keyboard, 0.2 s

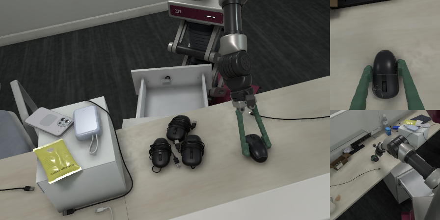R 201 747 592, 21 81 -55, -94 0 -35, 57. Camera 1514, -7 69 72, 99 11 0

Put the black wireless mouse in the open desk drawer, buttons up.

> r10 x9
